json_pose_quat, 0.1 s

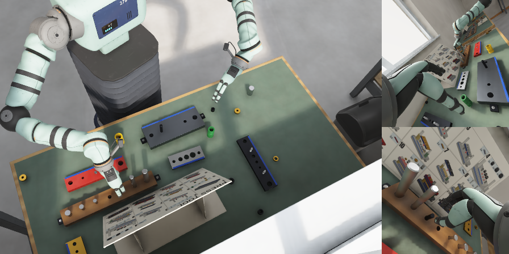R 517 -371 101, 0 0 -100, 96 -29 0, 26, tips 13 20 105, 20 59 106, 5 59 105. L 515 122 208, -1 -37 -93, -34 88 -34, 81, tips 13 10 103, 18 -89 104, 3 -90 105. Base. Camera 896 -439 1229, -30 33 -89, 68 73 4
{"right": {"position": [0.517, -0.371, 0.101], "rotation": [0.001, -0.803, -0.596, 0.001], "gripper": 0.026, "thumb": [0.013, 0.020, 0.105], "index": [0.020, 0.059, 0.106], "middle": [0.005, 0.059, 0.105]}, "left": {"position": [0.515, 0.122, 0.208], "rotation": [0.036, 0.166, -0.968, 0.184], "gripper": 0.081, "thumb": [0.013, 0.010, 0.103], "index": [0.018, -0.089, 0.104], "middle": [0.003, -0.090, 0.105]}, "base": [0.000, 0.000, 0.000]}

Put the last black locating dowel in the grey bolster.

{"right": {"position": [0.517, -0.371, 0.086], "rotation": [0.001, -0.805, -0.594, 0.001], "thumb": [0.013, 0.021, 0.105], "middle": [0.005, 0.058, 0.106]}}
